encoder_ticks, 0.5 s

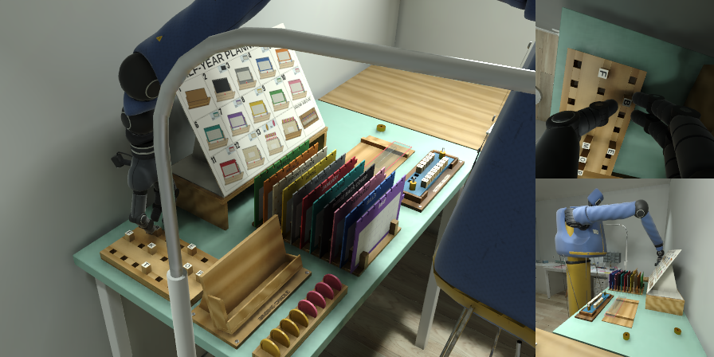R joints 98 -6 -128 75 -54 16 -114, 797 186 64, 0 1 -100, 31 -95 -1, 20, tips 0 -22 176, 15 20 178, -15 20 178. Torso joints 813. Base. Camera -74 765 856, 56 -61 -56, -74 -67 0
3161,1978,596,2907,1437,2232,755,20,0,-22,176,15,20,178,-15,20,178,813,0,0,2048

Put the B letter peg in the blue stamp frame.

3125,1984,622,2885,1410,2204,726,11,0,-17,176,15,15,178,-15,15,178,814,0,0,2048
